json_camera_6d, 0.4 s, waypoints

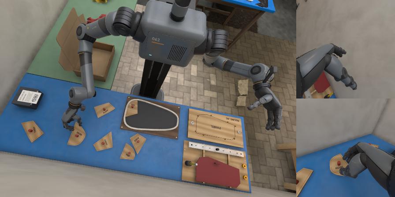R -436 168 853, 14 73 66, -86 42 -28, 30, tips 17 24 124, 26 70 125, 6 70 124, -13 40 66. L 473 77 581, -66 70 -26, -75 -65 14, 96, tips 17 13 122, 29 -106 123, 6 -107 125, -18 -107 121. Base. Camera 992, 13 -37 -92
{"right": {"position": [-0.436, 0.168, 0.853], "rotation": [0.482, 0.535, -0.694, -0.865, 0.418, -0.278], "gripper": 0.030, "thumb": [0.017, 0.024, 0.124], "index": [0.026, 0.070, 0.125], "middle": [0.006, 0.070, 0.124], "ring": [-0.013, 0.040, 0.066]}, "left": {"position": [0.473, 0.077, 0.581], "rotation": [0.073, -0.283, -0.956, -0.746, -0.651, 0.136], "gripper": 0.096, "thumb": [0.017, 0.013, 0.122], "index": [0.029, -0.106, 0.123], "middle": [0.006, -0.107, 0.125], "ring": [-0.018, -0.107, 0.121]}, "base": [0.000, 0.000, 0.000]}

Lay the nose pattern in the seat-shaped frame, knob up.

{"right": {"position": [-0.462, 0.203, 0.865], "rotation": [0.508, 0.518, -0.688, -0.847, 0.443, -0.292], "gripper": 0.030, "thumb": [0.017, 0.024, 0.124], "index": [0.026, 0.070, 0.125], "middle": [0.006, 0.070, 0.124], "ring": [-0.013, 0.040, 0.066]}, "left": {"position": [0.473, 0.077, 0.581], "rotation": [0.074, -0.283, -0.956, -0.746, -0.652, 0.136], "gripper": 0.096, "thumb": [0.017, 0.013, 0.122], "index": [0.029, -0.106, 0.124], "middle": [0.006, -0.107, 0.125], "ring": [-0.018, -0.107, 0.121]}, "base": [0.000, 0.000, 0.000]}
